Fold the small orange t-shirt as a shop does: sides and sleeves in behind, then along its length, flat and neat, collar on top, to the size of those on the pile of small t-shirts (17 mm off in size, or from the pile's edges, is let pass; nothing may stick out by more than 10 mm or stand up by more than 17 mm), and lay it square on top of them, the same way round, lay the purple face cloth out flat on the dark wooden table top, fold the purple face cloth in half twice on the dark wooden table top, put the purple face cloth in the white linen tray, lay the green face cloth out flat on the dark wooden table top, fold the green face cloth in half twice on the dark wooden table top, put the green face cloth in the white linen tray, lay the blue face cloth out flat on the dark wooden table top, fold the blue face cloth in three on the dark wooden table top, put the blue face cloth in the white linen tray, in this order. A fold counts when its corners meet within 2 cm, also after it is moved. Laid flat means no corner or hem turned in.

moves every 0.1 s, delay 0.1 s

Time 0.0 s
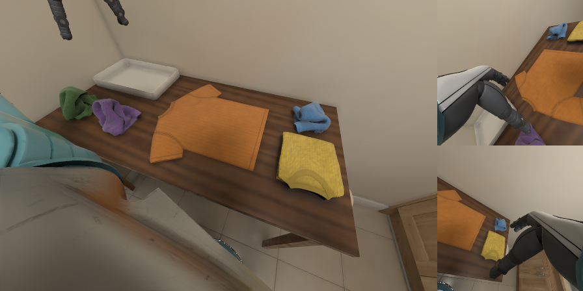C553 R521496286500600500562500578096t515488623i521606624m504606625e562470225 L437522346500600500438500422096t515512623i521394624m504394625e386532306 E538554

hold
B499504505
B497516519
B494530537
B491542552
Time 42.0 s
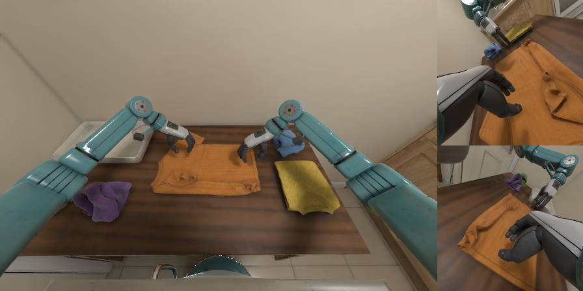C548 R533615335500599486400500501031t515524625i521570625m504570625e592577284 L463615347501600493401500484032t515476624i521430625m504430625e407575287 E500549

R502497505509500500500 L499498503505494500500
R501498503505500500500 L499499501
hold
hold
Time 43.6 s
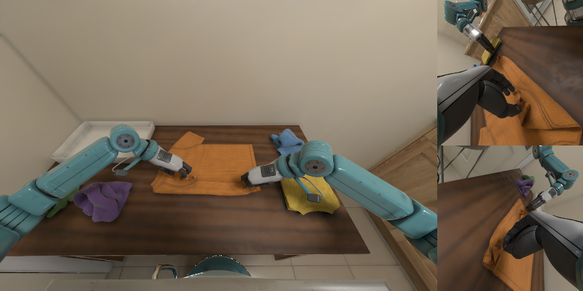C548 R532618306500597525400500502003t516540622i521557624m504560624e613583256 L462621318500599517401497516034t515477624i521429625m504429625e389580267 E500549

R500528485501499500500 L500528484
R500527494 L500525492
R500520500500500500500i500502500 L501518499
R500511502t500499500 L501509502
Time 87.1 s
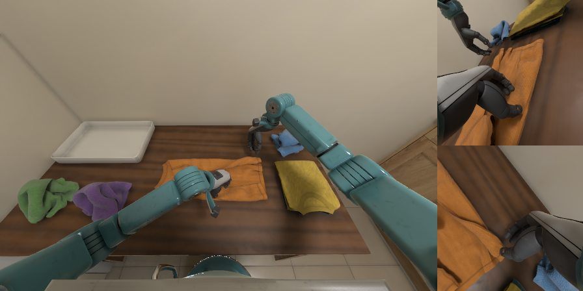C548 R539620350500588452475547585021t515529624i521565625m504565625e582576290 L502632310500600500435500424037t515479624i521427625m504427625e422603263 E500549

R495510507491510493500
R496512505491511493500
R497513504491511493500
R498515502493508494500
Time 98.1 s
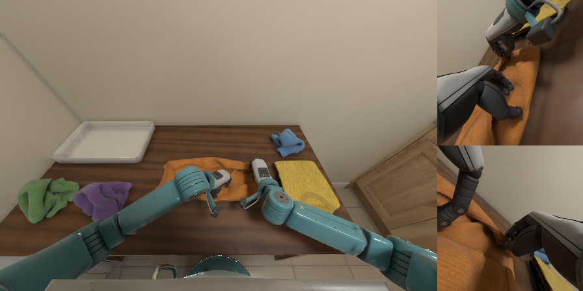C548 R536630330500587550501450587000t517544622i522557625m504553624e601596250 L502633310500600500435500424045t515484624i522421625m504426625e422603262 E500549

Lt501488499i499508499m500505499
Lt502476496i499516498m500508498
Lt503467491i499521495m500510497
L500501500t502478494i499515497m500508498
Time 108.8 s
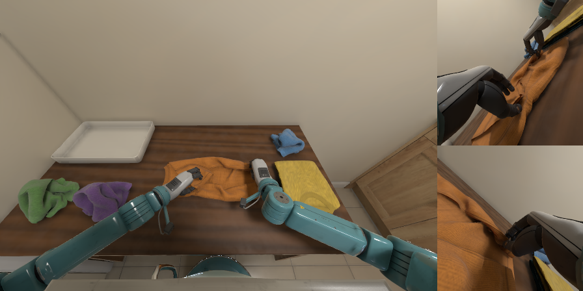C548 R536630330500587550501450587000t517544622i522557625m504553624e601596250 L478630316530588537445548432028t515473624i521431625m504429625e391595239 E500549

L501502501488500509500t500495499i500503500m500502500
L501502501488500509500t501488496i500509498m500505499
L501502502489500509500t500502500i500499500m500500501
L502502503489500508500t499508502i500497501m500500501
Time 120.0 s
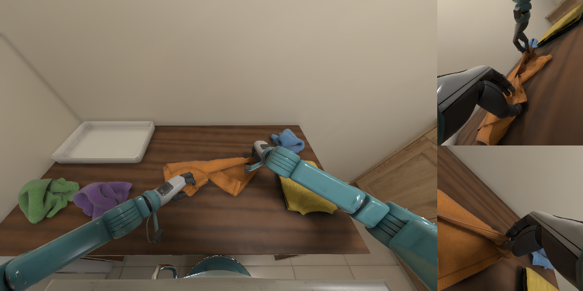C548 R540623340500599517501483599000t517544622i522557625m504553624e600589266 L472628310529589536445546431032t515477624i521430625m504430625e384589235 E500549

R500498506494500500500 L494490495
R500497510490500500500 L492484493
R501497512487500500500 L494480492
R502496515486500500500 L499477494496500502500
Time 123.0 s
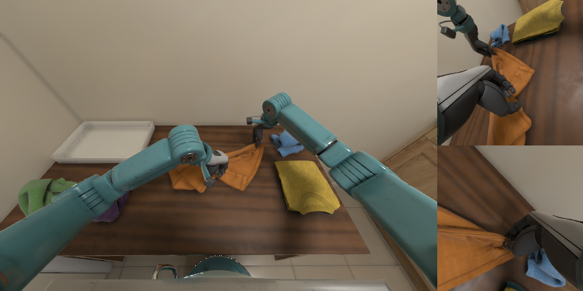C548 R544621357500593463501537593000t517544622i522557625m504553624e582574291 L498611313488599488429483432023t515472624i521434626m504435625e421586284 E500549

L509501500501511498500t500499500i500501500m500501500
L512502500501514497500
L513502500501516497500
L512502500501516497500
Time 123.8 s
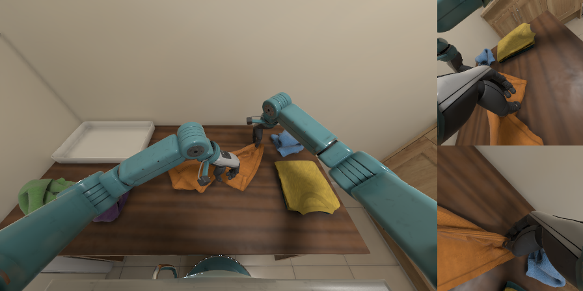C548 R544621357500593463501537593000t517544622i522557625m504553624e582574291 L507613313492600495406490467021t515471624i521436626m504435625e424585286 E500549

L511506501501515497500
L510507500501516497500
L510508500501516497500
L510508501501516497500
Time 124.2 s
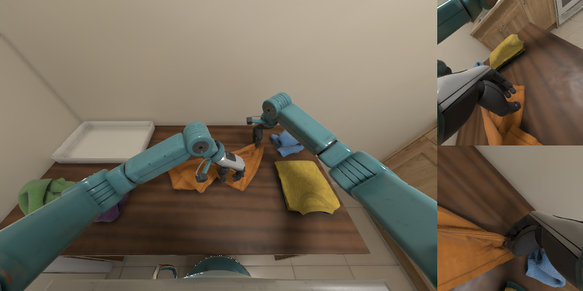C548 R544621357500593463501537593000t517544622i522557625m504553624e582574291 L512616313495600498401495489021t515471624i521436626m504435625e426584287 E500549

L510508501501516497500
L510509501500515497500
L509510501500515497500
L509512501501515497500
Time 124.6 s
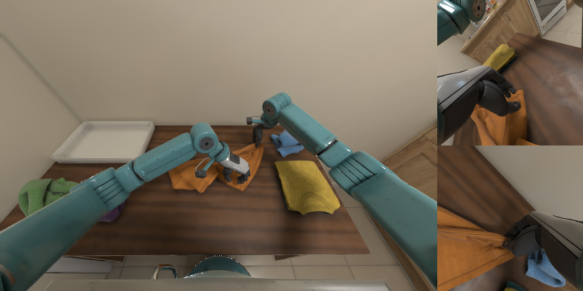C548 R544621357500593463501537593000t517544622i522557625m504553624e582574291 L516620314499600499401499511021t515471624i521436626m504435625e430584288 E500549

L509518501501514498500
L509523502500512500500
L507522502500509500500
L505517501500507500500
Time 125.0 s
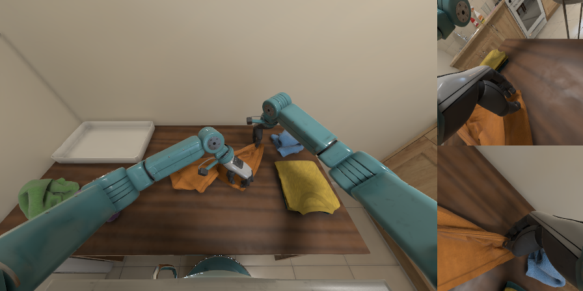C548 R544621357500593463501537593000t517544622i522557625m504553624e582574291 L520628314500600500404500529021t515471624i521436626m504435625e436585288 E500549

L502511500
L501504500
hold
hold
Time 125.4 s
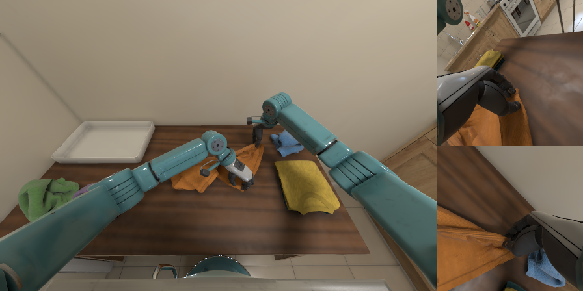C548 R544621357500593463501537593000t517544622i522557625m504553624e582574291 L520631314500600500405500532020t515471624i521436626m504435625e438585288 E500549

L500501500
L500503500
L500504500
hold
L500502500
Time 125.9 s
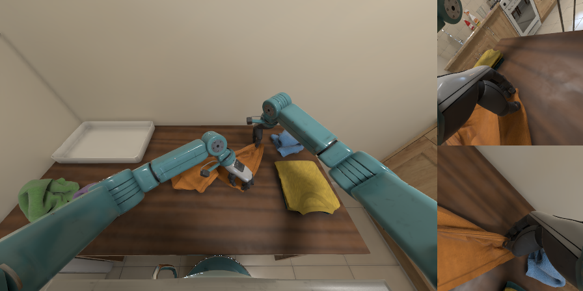C548 R544621357500593463501537593000t517544622i522557625m504553624e582574291 L520632314500600500405500532020t515471624i521436626m504435625e438585288 E500549

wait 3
L499501500t499501501
hold
L500502500m500499500
Li500499500
Lt500501500
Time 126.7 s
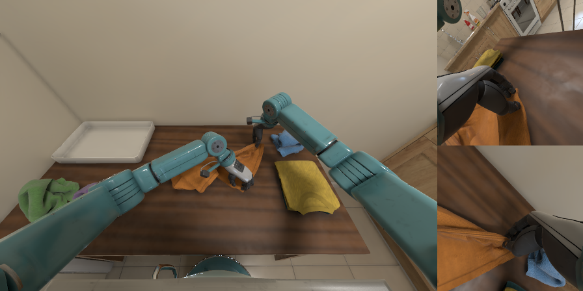C548 R544621358500593463501537593000t517544622i522557625m504553624e582574291 L520632314500600500405500532021t515471625i521436625m504435625e438586288 E500549

hold
Li500499500
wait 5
L501501500t500502500m500499501
L503501498500498500500
L506501496500495500500
L509502494500493500500
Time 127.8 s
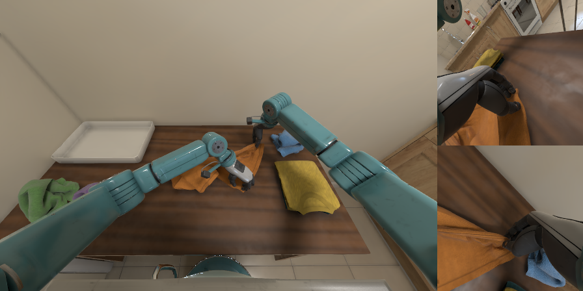C548 R544621357500593463501537593000t517544622i522557625m504553624e582574291 L521632314500600500404500529022t515472624i521436625m504436625e438586287 E500549

L511502493500492500500
L512501492500492500500i500498501
L513501492500492500500t500499500
L513502493500492500500
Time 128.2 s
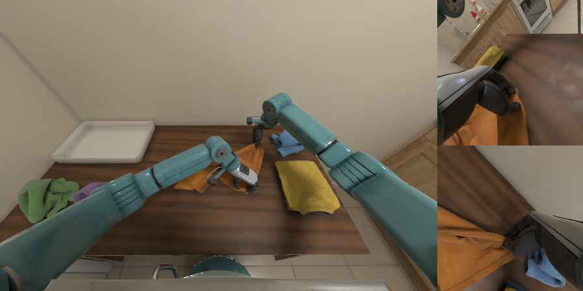C548 R544621357500593463501537593000t517544622i522557625m504553624e582574291 L526632311500600500402500518022t515472624i521436625m504436625e440588286 E500549

L513502493500492501500
L513502493500492501500
L513502494500492500500
L513502495500492500500
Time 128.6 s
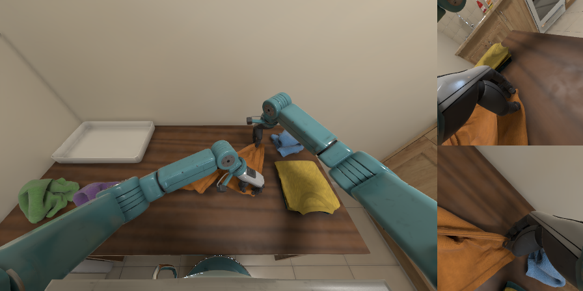C548 R544621358500593463501537593000t517544622i522557625m504553624e582574291 L530632309499600500400499508021t515471624i521436625m504436625e442589285 E500549

L513502495500491500500m499498500
L513502495500491500500t501500500i501497500
L513502495500491500500
L513502495500492500500m500498501
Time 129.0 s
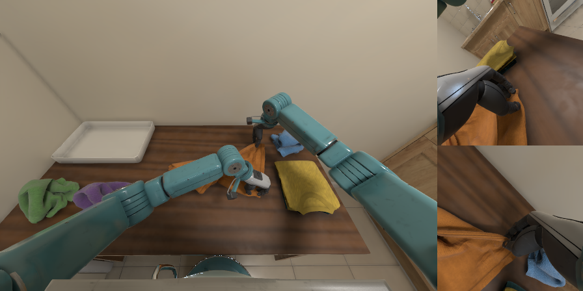C548 R544621357500593463501537593000t517544622i522557625m504553624e582574291 L536632307500600500400500494021t515471624i521435625m503435625e446591282 E500549

L514502496500492500500
L514502496500491500500
L512502496500492500500i500498501
L510502497500494500500m501499501
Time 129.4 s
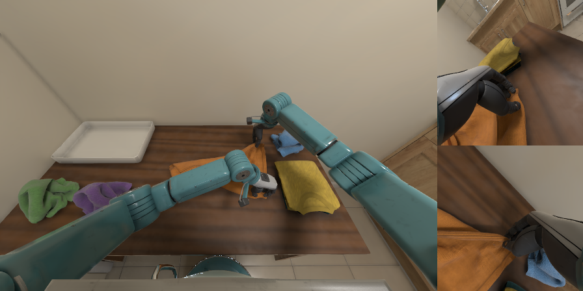C548 R544621357500593463501537593000t517544622i522557625m504553624e582574291 L541632305500600500402500482021t515471624i522435625m504435625e450592280 E500549

L507502498500496500500
Li499499500
hold
hold
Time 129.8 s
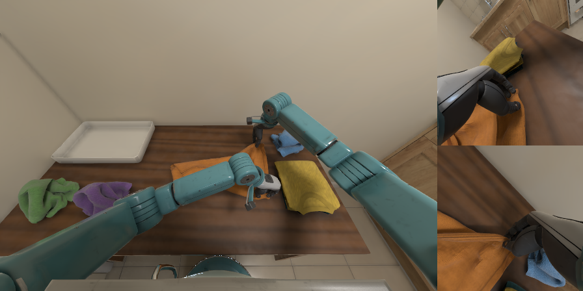C548 R544621357500593463501537593000t517544622i522557625m504553624e582574291 L543632305500600500402500479021t515471624i521435626m504435625e451593280 E500549

Lm500498501
hold
hold
L500502500
Li501499501
hold
hold
hold
Lm499498500
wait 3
Lm500499501
Li500498500
L500495500
L500486499t500501500e497490511
L499477500e493482519
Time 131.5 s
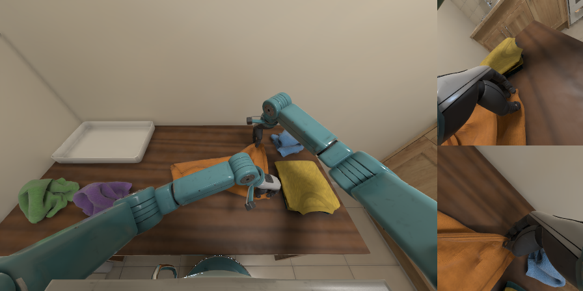C548 R544621357500593463501537593000t517544622i522557625m504553624e582574291 L543631305500600500402500479022t515471624i521434626m504434626e451591281 E500549

L496472500t499500500i500501500m500501500e491479522
L488473500t500499500e486484516
L478476501
L467480502
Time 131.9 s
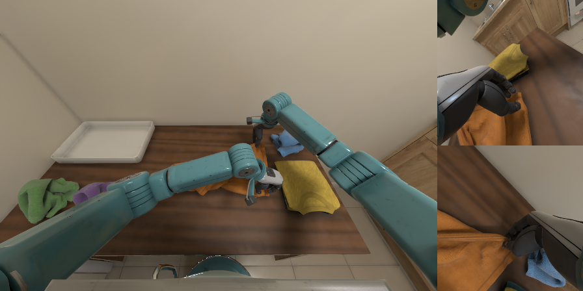C548 R544621357499593463501537593000t517544622i522557625m504553624e582573291 L539620305500600501402500479022t515471624i521435626m504435626e445585288 E500549

L458484502
L451487503
L447490504e454501493
L448492504e455500489
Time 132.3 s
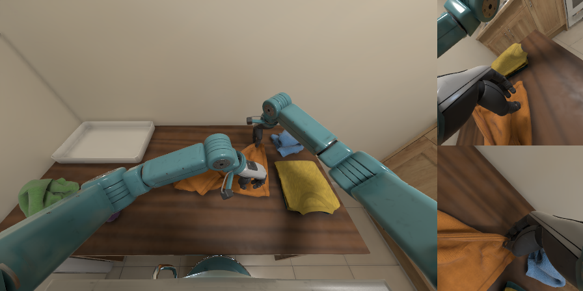C548 R544621357499593463501537593000t517544622i522557625m504553624e582574291 L521613306500600501402500479021t515471624i521435626m504435626e427584288 E500549

L450496504
L453498504500498500500
L455500504500496500500
L457500505499495501500
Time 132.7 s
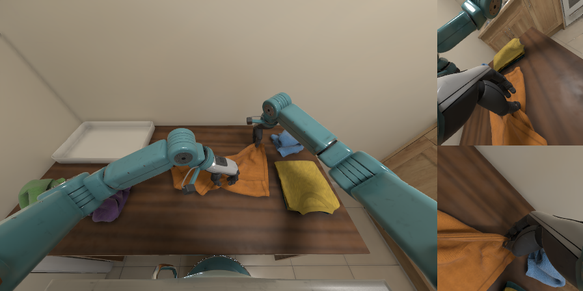C548 R544621358499593463501537593000t517544622i522557625m504553624e582574291 L501612308500600501403501477021t515471624i521435626m504435626e409583282 E500549

L457500506499495501500
L457500506500495500500
L457500506500495500500
L457500507499494500500
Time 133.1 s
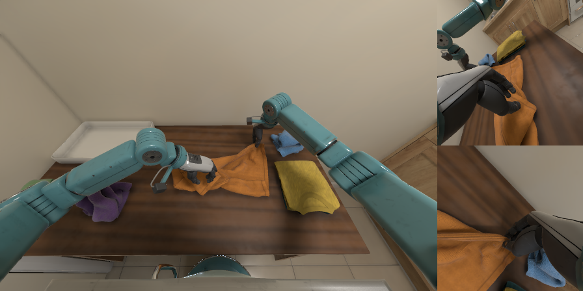C548 R544621358499593463501537593000t517544622i522557625m504553624e582574291 L483612311500600501405500470021t515471624i521435626m504435626e394579274 E500549

L457500508500494500500
L457501508500495500500
L457501508500495501500
L456500509499494501500
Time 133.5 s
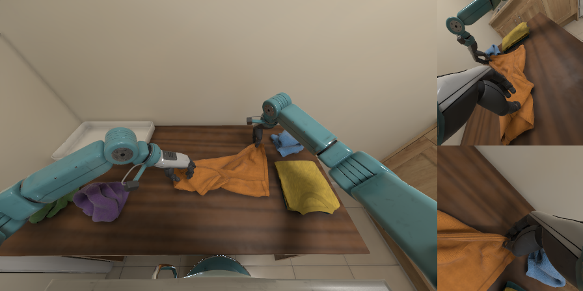C548 R544621358499593463501537593000t517544622i522557625m504553624e582574291 L465612314500600500407500463021t515471624i521435626m504435626e382573265 E500549

L456500509499494500500
L456500510500495500500
L456500510500495500500
L461500509500495500500
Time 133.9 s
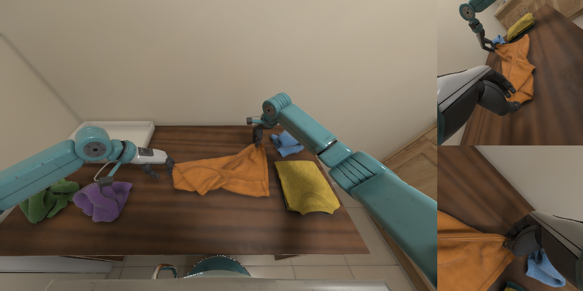C548 R544621358499593463501537593000t517544622i522557625m504553624e582574291 L446612318500600500411500455021t515471624i521435626m504435626e374565256 E500549

L470500508500496500500
L481501505
L491500502
hold
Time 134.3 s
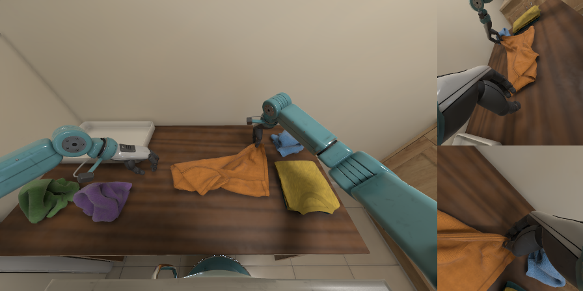C548 R544621358500593463501537593000t517544622i522557625m504553624e582574291 L435612321501600500413500451021t515471624i521435626m504435626e372562253 E500549

L500500500
hold
hold
L506500497501498499500
L513500494502496498500
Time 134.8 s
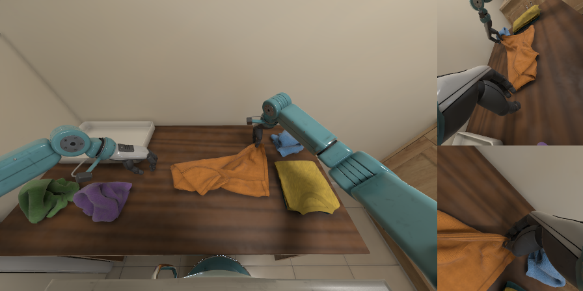C548 R544621358500593463501537593000t517544622i522557625m504553624e582574291 L435612321500600500413500451021t515471624i521435626m504435626e372562253 E500549

L520501490503494496500
L525502488504493494500
L528502487505493494500
L528502488505492494500
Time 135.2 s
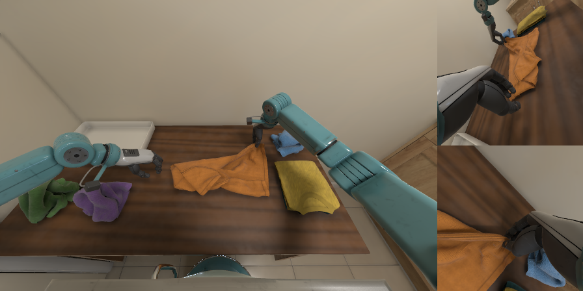C548 R544621358500593463501537593000t517544622i522557625m504553624e582574291 L444612317506600505418508444021t515471624i521435626m504435626e371563250 E500549

L528503489505492494500
L527503490505492494500
L526504490505493494500
L526504491505493494500
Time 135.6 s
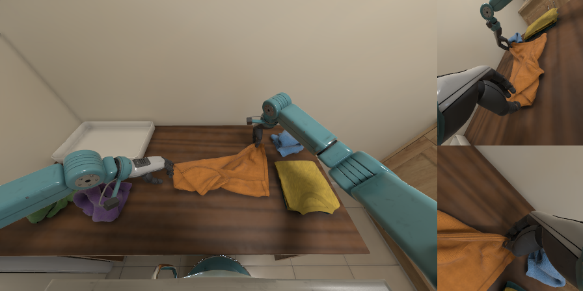C548 R544621358500593463501537593000t517544622i522557625m504553624e582574291 L454613313513598512425518437021t515471624i521435626m504435626e372567248 E500549

L526505492505492494500
L526505493505492494500
L527506494506492494500
L527509494507493494500
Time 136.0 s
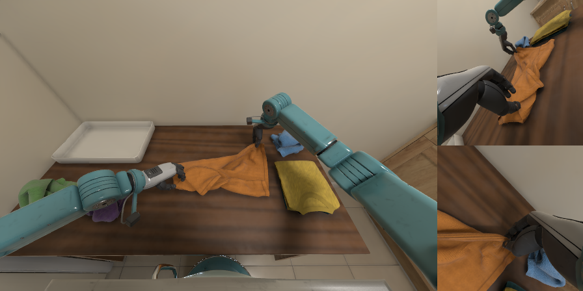C548 R544621358500593463501537593000t517544622i522557625m504553624e582574291 L466615310520596521434528431021t515471624i521435626m504435626e378579245 E500549

L528513494507493495500
L528516495507493495500
L524518496508493495500e532531474
L519521497507493495500e529524471
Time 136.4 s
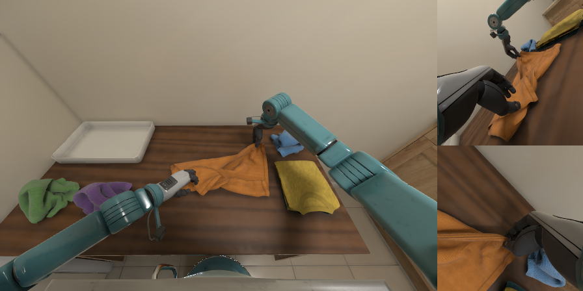C548 R544621358500593463501537593000t517544622i522557625m504553624e582574291 L479621307525591533446542427021t515471624i521435626m504435626e393597234 E500549

L512526499505495497500
L506527502
L504519505
L504508508500500499500
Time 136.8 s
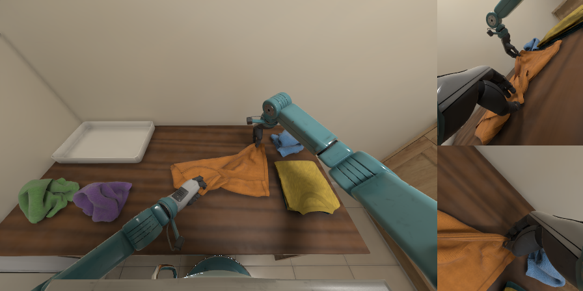C548 R544621358500593463501537593000t517544622i522557625m504553624e582574291 L483631308526588540451548427021t515471624i521435626m504435626e401602227 E500549

L503502506t500501500
L501502502500500500500
hold
hold
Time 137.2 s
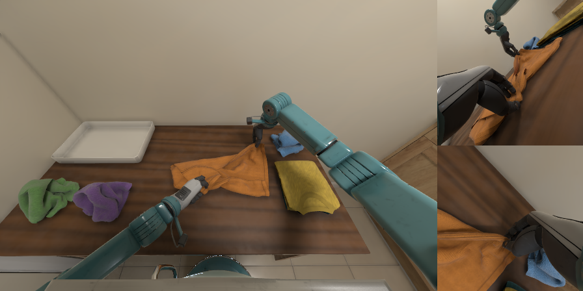C548 R544621358500593463501537593000t517544622i522557625m504553624e582574291 L484631309527588540452548427020t515469624i521435626m504435626e402603228 E500549

Lt500503501
L500501501499500501500t500499500i500503499m500502499
L501502501498500502500t501493498i499508498m501504498
L501503502497500503500t502483494i499514496m501508497
L501502501496500503500t503473489i499518493m501510496
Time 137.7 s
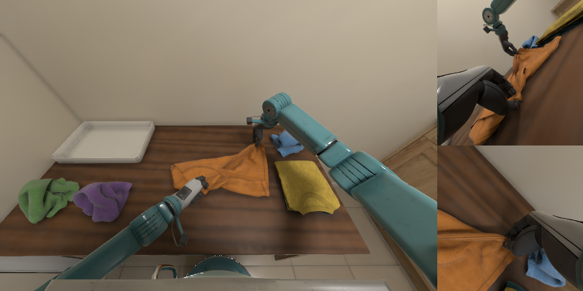C548 R544621357500593463501537593000t517544622i522557625m504553624e582574291 L485632309525589539451546426011t516465623i521440624m504438624e402603229 E500549

L501501500496500503500t503473487i499518492m500510496
Lt503476488i499517492m500508497
L500500500498500501500t503475487i500519492
L499501499m500506498
